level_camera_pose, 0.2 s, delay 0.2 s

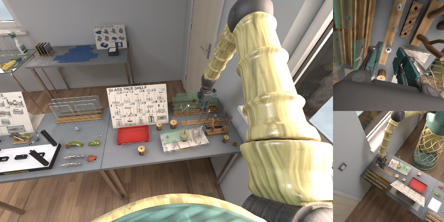R 254 743 783, 0 100 0, 13 0 -99, 37. Base. Head -23 45. Camera 894, 0 71 71, 100 0 0
R563686446500600500513500401037 B500500500 E500500

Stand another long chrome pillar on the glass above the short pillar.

R563687446500600500513500401037 E501500
